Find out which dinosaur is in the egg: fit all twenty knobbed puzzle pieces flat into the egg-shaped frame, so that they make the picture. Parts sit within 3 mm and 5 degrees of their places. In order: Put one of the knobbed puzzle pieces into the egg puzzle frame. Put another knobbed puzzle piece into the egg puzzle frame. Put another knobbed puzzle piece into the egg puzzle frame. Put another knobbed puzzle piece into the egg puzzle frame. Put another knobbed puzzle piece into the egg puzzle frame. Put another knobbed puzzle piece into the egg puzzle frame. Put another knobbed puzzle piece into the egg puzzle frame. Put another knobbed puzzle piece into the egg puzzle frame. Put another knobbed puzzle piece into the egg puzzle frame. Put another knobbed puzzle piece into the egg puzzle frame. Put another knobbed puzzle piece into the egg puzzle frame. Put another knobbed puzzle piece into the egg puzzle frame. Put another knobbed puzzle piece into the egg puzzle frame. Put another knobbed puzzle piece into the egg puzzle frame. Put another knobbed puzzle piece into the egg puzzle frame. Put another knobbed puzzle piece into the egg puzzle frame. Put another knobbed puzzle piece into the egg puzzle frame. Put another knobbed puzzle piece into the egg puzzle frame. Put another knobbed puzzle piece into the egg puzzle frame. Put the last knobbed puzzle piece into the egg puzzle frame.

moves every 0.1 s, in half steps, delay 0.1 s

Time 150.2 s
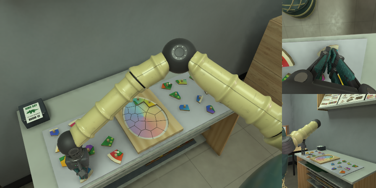C547 R429731349500600500401500483004e524615395

R504450510500510500500e517472507
R511454522500522500500e522468510
R523462547502542499500e534462518
R534468572500564500500e545456524
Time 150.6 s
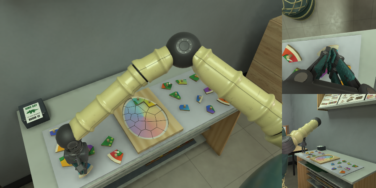C547 R430721351500600500400500491004e528609396

R544478595500584500500e552452529
R551482610500596500500e556450528
R554488615500602500500e557452525
R554492615500602500500e553458520
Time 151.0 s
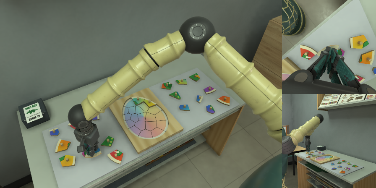C547 R439716371500600500412500548004e539598402

R554494615502602499500e547460514
R554496615502604499500e543464513
R554498615502604499500
R554498615500602500500
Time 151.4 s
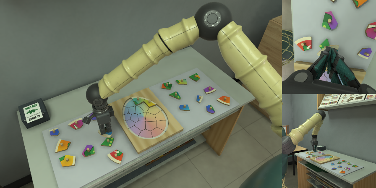C547 R451715396500600500472500596004e550590406

R554498615500602500500
R554500615502604499500e527480503
R554502615502602499500
R551506612502600499500
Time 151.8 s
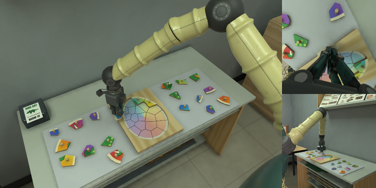C547 R462715421500600500548501588004e557584408

R545510599502588499500
R536514580502572499500e501504504
R526518554502550499500e498508507
R516518534503532500500
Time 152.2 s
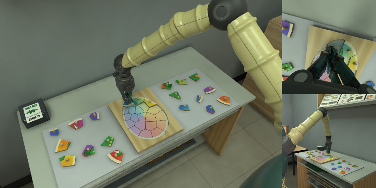C547 R471717441500600499589500545004e559584409

R508518515
R501518502500504500500
R500514500
R500508500
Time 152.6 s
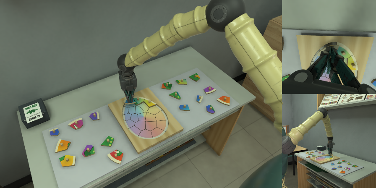C547 R474721448500600500597500525003e558586410

hold
R497500497
hold
hold
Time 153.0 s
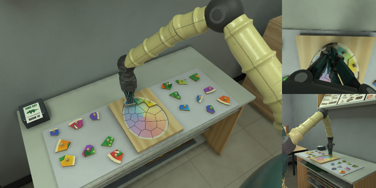C547 R474723448500600500597500525003e557586410

R500506497500496500500
R500516497500492500500
R499520498
R498518501
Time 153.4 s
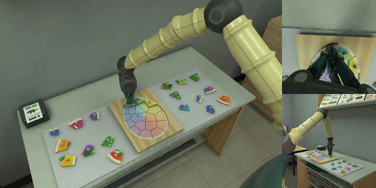C547 R474724447500600500596500528003e557588411

R500514503
R500510506
R500506506
hold
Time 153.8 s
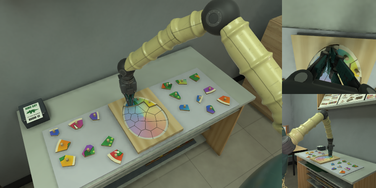C547 R474728448500600500596500529003e556590411

hold
R501500502
hold
R500500500502500499509
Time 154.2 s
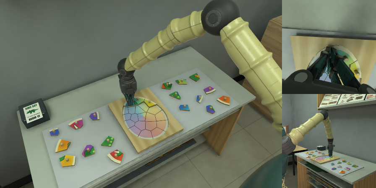C547 R474728449500600500596500529003e556590412

hold
R500500500500500500500
hold
R500488500
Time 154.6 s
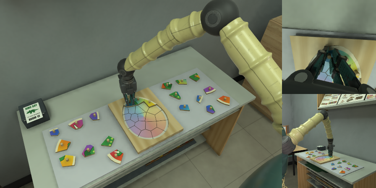C547 R474728449500600500596500529015e555590411

R497470497
R503460500
R515464508
R533472519500500500509
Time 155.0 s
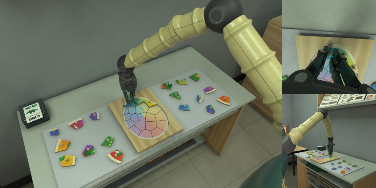C547 R474722449500600500596500529015e557587410

R555478529e551482519
R577484542500498500500
R594488553
R603494556499498498500
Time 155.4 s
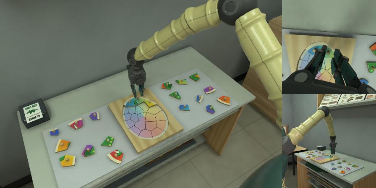C547 R488718457500600500595500530024e568582414

R605496559499498498500
R604496560500498500500e583494534
R605496559500498500500e584496532
R608498559e582498526
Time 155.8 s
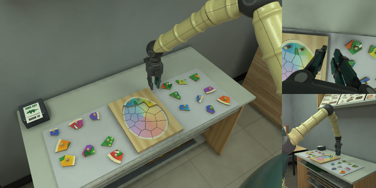C547 R510717470499600500595501531024e585580421

R607500558502498499500e579502523
R604506558
R604518558499498498500
R596524554499498498500
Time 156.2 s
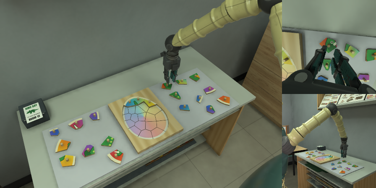C547 R533718483499600500595501532024e603580426

R584524546e555520523
R563520535502498499500e543518518
R540520521
R521518511
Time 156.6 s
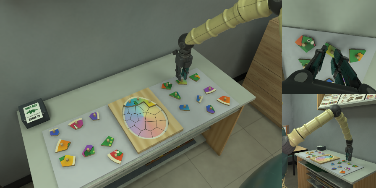C547 R550723493500600500594501534024e616584432

hold
hold
R499498498
hold
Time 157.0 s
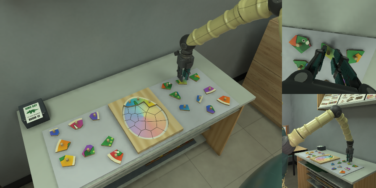C547 R552725494500600500594500534024e617586433

R499500498
hold
R497498497
hold
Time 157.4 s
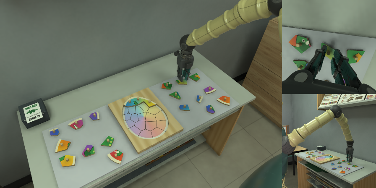C547 R552725494500600500594500534024e616586433

hold
hold
R499510498
R499522498500500500496
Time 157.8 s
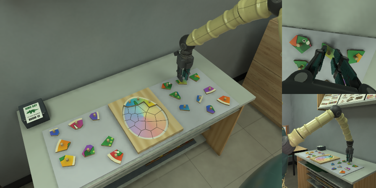C547 R551725494500600500594500534024e616586433

R499526498
R500520500
R502512499
R502506499
